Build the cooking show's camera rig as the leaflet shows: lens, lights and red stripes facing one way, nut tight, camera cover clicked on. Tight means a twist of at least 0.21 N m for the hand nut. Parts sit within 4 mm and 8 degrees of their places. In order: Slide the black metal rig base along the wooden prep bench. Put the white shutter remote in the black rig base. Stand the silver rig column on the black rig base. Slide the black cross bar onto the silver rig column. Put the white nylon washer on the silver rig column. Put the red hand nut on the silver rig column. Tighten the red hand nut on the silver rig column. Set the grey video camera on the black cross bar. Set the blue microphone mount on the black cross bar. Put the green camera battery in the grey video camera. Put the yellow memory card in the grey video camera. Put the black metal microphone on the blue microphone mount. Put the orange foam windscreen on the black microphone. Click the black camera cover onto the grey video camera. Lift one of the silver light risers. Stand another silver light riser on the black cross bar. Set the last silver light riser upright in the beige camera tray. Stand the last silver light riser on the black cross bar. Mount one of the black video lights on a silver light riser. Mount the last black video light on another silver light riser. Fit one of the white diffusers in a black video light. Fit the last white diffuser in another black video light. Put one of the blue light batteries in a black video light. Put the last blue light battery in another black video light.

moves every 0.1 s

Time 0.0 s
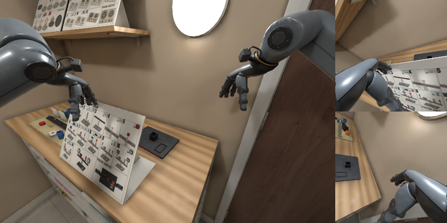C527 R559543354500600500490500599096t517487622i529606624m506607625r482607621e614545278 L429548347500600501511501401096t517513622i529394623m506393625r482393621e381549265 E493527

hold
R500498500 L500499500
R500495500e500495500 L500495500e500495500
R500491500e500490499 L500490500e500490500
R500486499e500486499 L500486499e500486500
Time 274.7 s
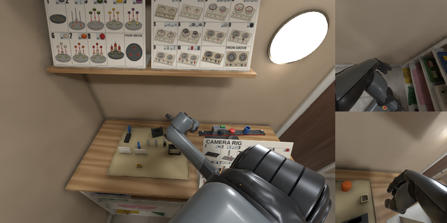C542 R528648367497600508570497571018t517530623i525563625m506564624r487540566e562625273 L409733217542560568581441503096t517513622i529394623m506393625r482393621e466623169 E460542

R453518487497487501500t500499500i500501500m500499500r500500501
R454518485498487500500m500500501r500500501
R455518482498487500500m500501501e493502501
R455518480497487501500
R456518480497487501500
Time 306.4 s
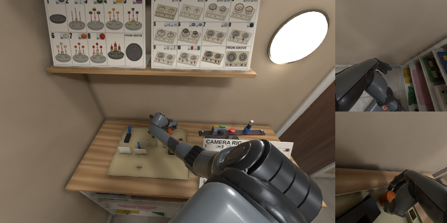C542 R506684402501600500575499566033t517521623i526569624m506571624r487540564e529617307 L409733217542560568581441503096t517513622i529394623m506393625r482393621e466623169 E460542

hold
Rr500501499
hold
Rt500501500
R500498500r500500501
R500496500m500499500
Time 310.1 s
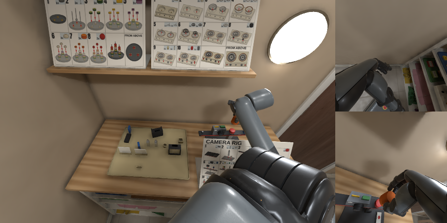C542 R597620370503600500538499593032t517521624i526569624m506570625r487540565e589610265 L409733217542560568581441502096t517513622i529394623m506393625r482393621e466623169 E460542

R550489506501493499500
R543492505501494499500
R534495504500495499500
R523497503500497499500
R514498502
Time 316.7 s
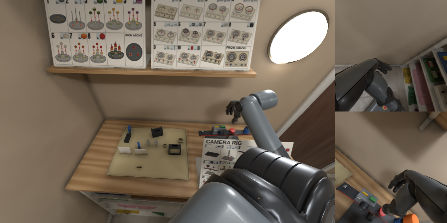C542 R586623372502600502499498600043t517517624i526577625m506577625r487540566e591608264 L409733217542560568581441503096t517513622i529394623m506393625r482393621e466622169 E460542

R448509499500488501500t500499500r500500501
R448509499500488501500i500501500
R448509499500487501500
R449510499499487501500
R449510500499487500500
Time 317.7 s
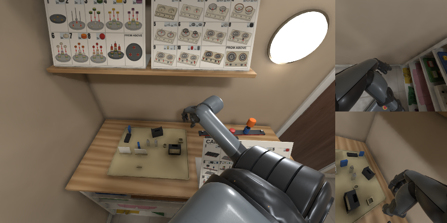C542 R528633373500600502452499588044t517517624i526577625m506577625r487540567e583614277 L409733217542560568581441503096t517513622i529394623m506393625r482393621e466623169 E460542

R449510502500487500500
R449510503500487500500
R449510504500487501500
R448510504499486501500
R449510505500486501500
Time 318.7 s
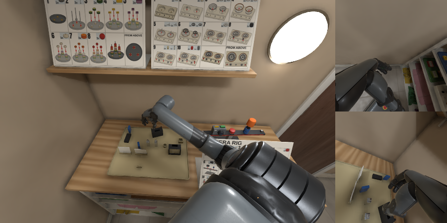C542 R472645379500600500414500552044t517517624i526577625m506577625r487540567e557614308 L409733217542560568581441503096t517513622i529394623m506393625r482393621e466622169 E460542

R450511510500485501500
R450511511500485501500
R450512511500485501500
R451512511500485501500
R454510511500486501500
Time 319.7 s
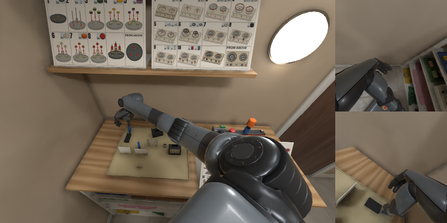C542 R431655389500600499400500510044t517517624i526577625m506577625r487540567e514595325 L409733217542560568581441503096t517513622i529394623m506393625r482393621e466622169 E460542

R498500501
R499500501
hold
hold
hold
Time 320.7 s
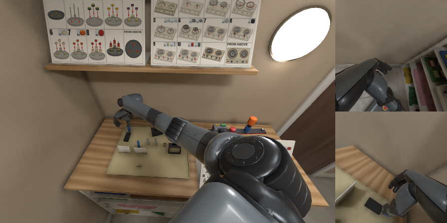C542 R430656390500600499400500510044t517517624i526577625m506577625r487540567e512593325 L409734217542560568581441503096t517513622i529394623m506393625r482393621e466621169 E460542

R500526500e498521499 L500526500e496523502
R500525500e498520500 L500525500e496522502
R500521500e500520500 L500521500e499520500
R500519500e500520500 L500520499e501520500
R500519500e500520500 L500519499e501520500
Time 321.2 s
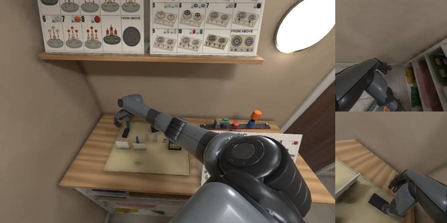C542 R430657390500600499400500510044t517517624i526577625m506577625r487540567e511593325 L409735217542560568581441503096t517513622i529394623m506393625r482393621e464622170 E460542

R500520500e500520500 L501520500e500520500
R500519500e500520500 L500519500e501520499
R500515500e502521501 L500515500e505519497
R500507500e503514501 L500507500e506512497
hold
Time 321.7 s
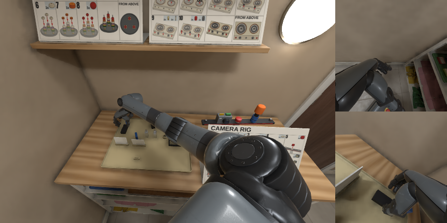C542 R430655390500600499400500509044t517517624i526577625m506577625r487540567e512594325 L409733217542560568581441503096t517513622i529394623m506393625r482393621e466622169 E460542

hold
hold
hold
R500505499501499499500
R501511499
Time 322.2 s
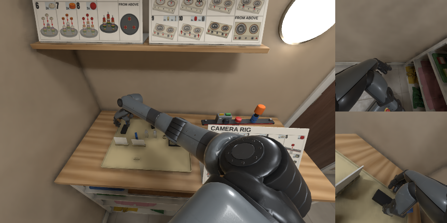C542 R430656390500600500400500509044t517517624i526577625m506577625r487540567e512594325 L409733217542560568581441503096t517513622i529394623m506393625r482393621e466623169 E460542

R501517499
R501520499
R501518499
R500513500
R500506500
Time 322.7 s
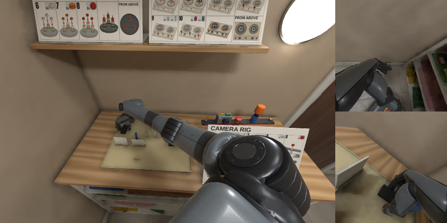C542 R430665389501600500400501509044t517517624i526577625m506577625r487540567e508593323 L409733217542560568581441503096t517513622i529394623m506393625r482393621e466623169 E460542

hold
hold
Rt500503500i500497500m500497500
Rt500505500i500495500m500495500
Rt500505500i500495500m500495500
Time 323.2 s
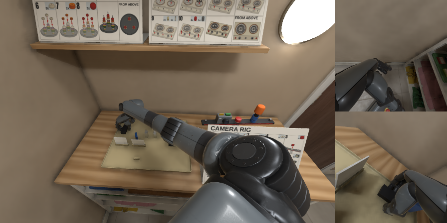C542 R430665389501600500400501509038t517519624i526574625m506573625r487540567e508593323 L409733217542560568581441503096t517513622i529394623m506393625r482393621e466623169 E460542

R500501500t500505500i500495500m500495500
Rt500504500i500495500m500495500
R500501500500499500500t500504500i500495500m500495500
Rt500505500i500495500m500495500
Rt500501500i500499500m500499500
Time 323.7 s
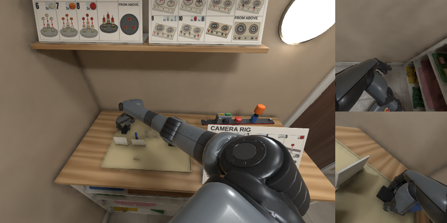C542 R430665390501600500400501508030t517522624i525568625m506567625r487540567e507593324 L409733217542560568581441503096t517513622i529394623m506393625r482393621e466623169 E460542

R500501500t501512497i500495498m500496498r500500499
Rt502523494i499490497m500491496r500500497
Rt503530490i499486496m500487495
Rm500487495r500500497
Ri499485496m500486495r500500497
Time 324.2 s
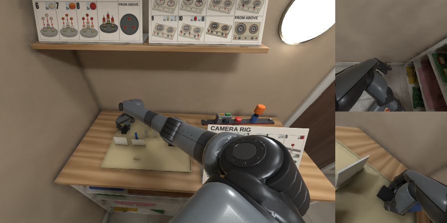C542 R430665390501600500400501508026t517525623i525568624m506567624r487540563e507593324 L409733217542560568581441503096t517513622i529394623m506393625r482393621e466623169 E460542

R500499500r500500497
R500497500r500500497
R500494500
R500493500r500501497
R500493500
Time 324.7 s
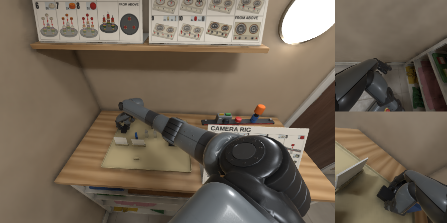C542 R430663389501600500400501508026t517525623i525568625m506567625r487541559e509594324 L409733217542560568581441503096t517513622i529394623m506393625r482393621e466623169 E460542

R500494500
R500496500r500501498
hold
R500500500
hold
hold
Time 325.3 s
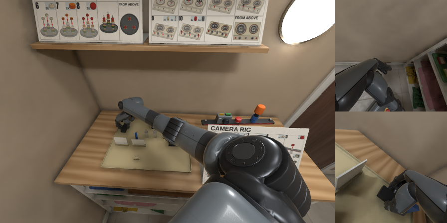C542 R430661390501600500400501508026t517525623i525568625m506567625r487542556e510594324 L409733217542560568581441503096t517513622i529394623m506393625r482393621e466623169 E460542

R500496500e501496500 L500496500e500496500
R500488500e501489500 L500489500e500488500
R500480500e501483500 L501481500e501482500
R501475499e503481500 L501475500e503478498
R501475500e503480500 L500474499e503477498
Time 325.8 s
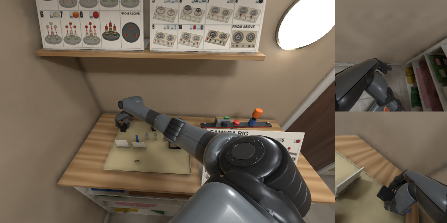C542 R430660389501600500400501508026t517525623i525568625m506567625r487542556e510596324 L409732217542560568581441503096t517513622i529394623m506393625r482393621e467623169 E460542

R501479500e501480500 L500479499e500479500
R500480500e500480500 L500480501e500480500
R499480500e500480500 L500480501e500480500
R499480500e500480500 L500481500e500480500
R500481500e500481500 L500481500e499481501
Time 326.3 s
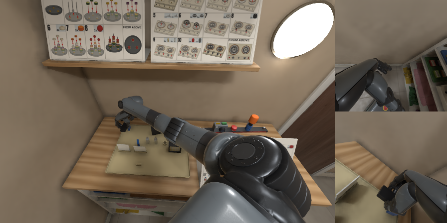C542 R430660389501600500400501508026t517525623i525568625m506567625r487542556e511595324 L409732217542560568581441503096t517513622i529394623m506393625r482393621e467623168 E460542

R501482500e499481499 L500482500e498481501
R500487500e497479499 L500487500e494482503
Re497488499 Le495490502
hold
R500500500 L500500500
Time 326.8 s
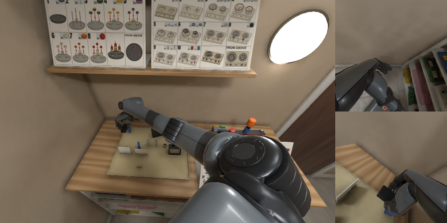C542 R430662389501600500400501508026t517525623i525568625m506567625r487542556e510594324 L409733217542560568581441503096t517513622i529394623m506393625r482393621e466623169 E460542

hold
hold
R502492500500501500500
R505485499500502500500
R515482498500504500500
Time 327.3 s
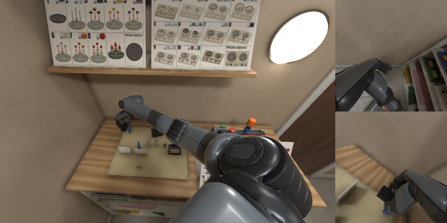C542 R432657389501600500401501510026t517525623i525568625m506567625r487542556e513596324 L409733217542560568581441503096t517513622i529394623m506393625r482393621e466622169 E460542

R526482497500507500500
R539486497500511500500
R547490496500513500500
R550491495499514500500
R551491495499515500500
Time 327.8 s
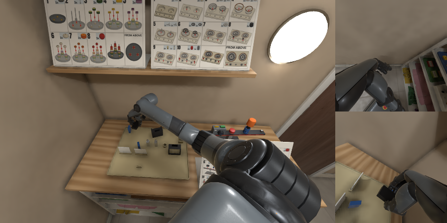C542 R455650387500600501405500532026t517525623i525568625m506567625r487542556e538608319 L409733217542560568581441503096t517513622i529394623m506393625r482393621e466622169 E460542

R551492495499515499500
R551492495499514499500
R551492495500514500500
R551492495500515500500
R551492495499515499500
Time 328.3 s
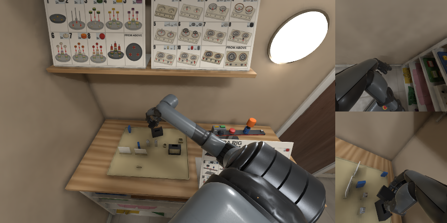C542 R482646384501600501418500557026t517525623i525568625m506567625r487542556e560613307 L409733217542560568581441502096t517513622i529394623m506393625r482393621e466622169 E460542

R551492496499515499500
R551492496499515499500
R551492495499515500500
R551491495500514500500
R551492495500514499500
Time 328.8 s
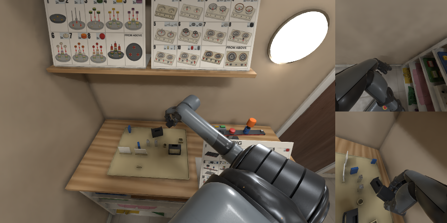C542 R510641380501600500437500577026t517525623i525568625m506567625r487542556e576613293 L409733217542560568581441502096t517513622i529394623m506393625r482393621e466622169 E460542

R551492496499515499500
R550492496499515500500
R550492495500514500500
R550492495500514499500
R551491495499515499500
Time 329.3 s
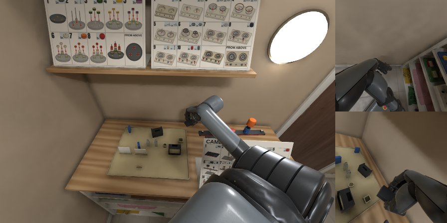C542 R538636377501600499461501592026t517525623i525568625m506567625r487542556e585611279 L409733217542560568581441503096t517513622i529394623m506393625r482393621e466622169 E460542

R551491495499515499500
R550492495500514499500
R550494495500515500500
R549496496500514500500
R546499496499513499500
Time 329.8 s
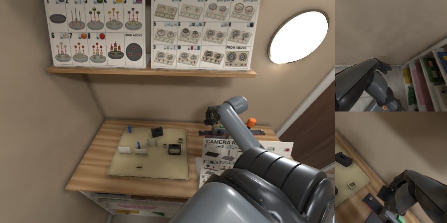C542 R563633375500600499485501599026t517525623i525568625m506567625r487542556e589609268 L409733217542560568581441503096t517513622i529394623m506393625r482393621e466622169 E460542

R539501496499512499500
R531503497500509499500
R520504499500506500500
R512504499500504500500
R506502499500502499500
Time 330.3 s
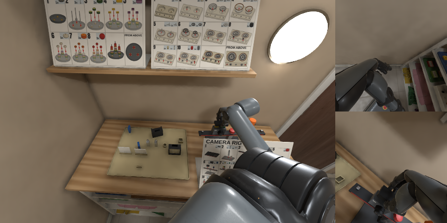C542 R578634373500600498500502600026t517525623i525568625m506567625r487542556e590609263 L409733217542560568581441503096t517513622i529394623m506393625r482393621e466622169 E460542

R503501500
hold
R500500500
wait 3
R499501499
R498502499501500500500t504527491i499484495m500485494r500501500
R496503499502499500500
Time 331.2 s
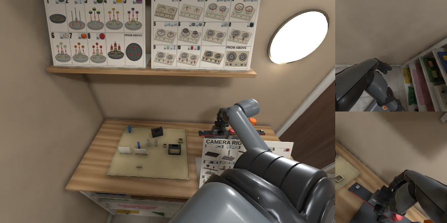C542 R579635373501600499500501600026t517525623i525568625m506567625r486542556e590609262 L409733217542560568581441503096t517513622i529394623m506393625r482393621e466622169 E460542

R497505500
R499506500
R500505500
R500504500
R500503500
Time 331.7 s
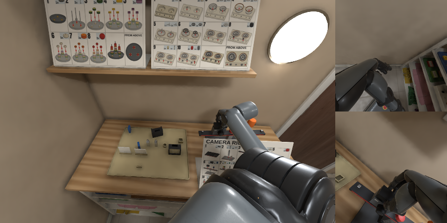C542 R578638373501600500500500600026t517525623i525567625m506567625r486543556e589610261 L409733217542560568581441503096t517513622i529394623m506393625r482393621e466622169 E460542

R500503500
R500504500
R500505500
R500504500
R500504500
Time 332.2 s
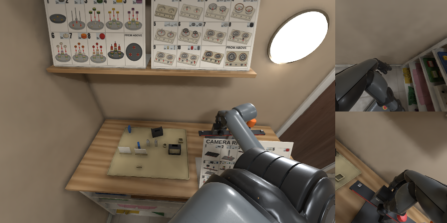C542 R578640373501600500500500600026t517525623i525567625m506567625r486543556e588610261 L409733217542560568581441503096t517513622i529394623m506393625r482393621e466622169 E460542

R500503500
hold
R500500500
hold
hold
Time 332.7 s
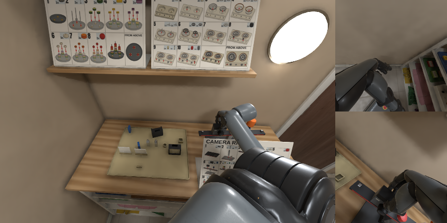C542 R578640373501600500500500600026t517525623i525567625m506567624r486543556e588610261 L409733217542560568581441503096t517513622i529394623m506393625r482393621e466622169 E460542

hold
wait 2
R500502500t503531489i499483494m500484493
R500504500t503534488i499481494m500483493
R500506499t503534487m500483492
R501508500
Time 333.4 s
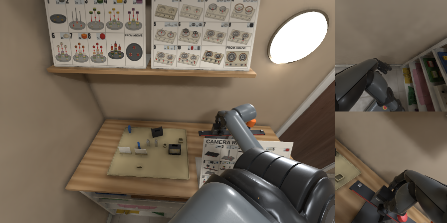C542 R578641373501600501500499600026t517525623i525567624m506566624r486543556e588611261 L409733217542560568581441502096t517513622i529394623m506393625r482393621e466622169 E460542

R501509500
R501511500m500483493
R501513500
R502514500t504535486
R502514500
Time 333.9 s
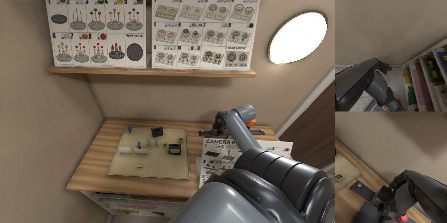C542 R578641374501600502499498600026t517525623i525567624m506566624r486543556e588611262 L409734218542560568581441502096t517513622i529394623m506393625r482393621e466623170 E460542

R502513500
R502509500
R502505500
R501502500
R501499500
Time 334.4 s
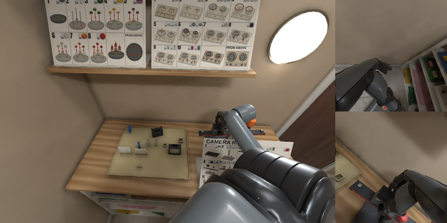C542 R578641373501600500500500600026t517525623i525567624m506566624r486543556e588611261 L409733217542560568581441502096t517513622i529394623m506393625r482393621e466622169 E460542

hold
hold
hold
Rt502519495i499491498m500491497
Rt501500500i500499500m500499500
Rt500499500i500501500m500501500
